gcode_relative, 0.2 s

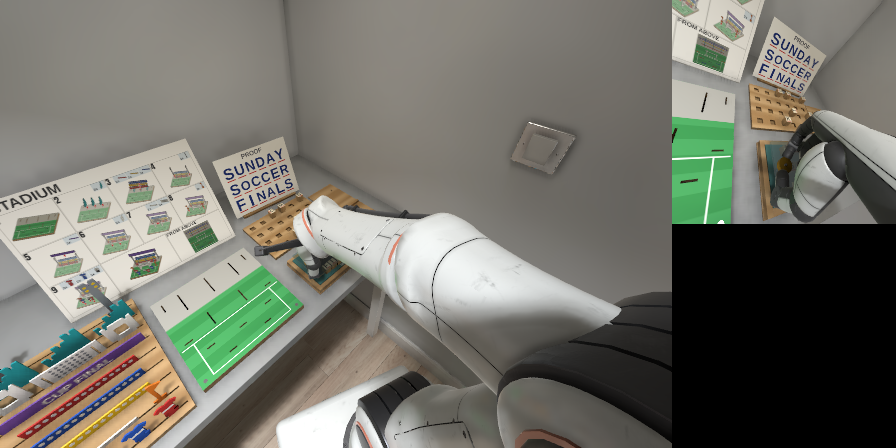R 472 7 39, -1 1 -100, 98 -20 -1, 8, tips 23 46 154, 26 87 155, 9 64 90, -14 59 81, -31 59 73. Camera 16 125 637, 66 -27 -70, -38 -92 0

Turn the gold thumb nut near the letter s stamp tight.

G91 G1 X-0.4 Y-0.1 Z0.0 A0.3 B-0.2 C-6.9 S0.0
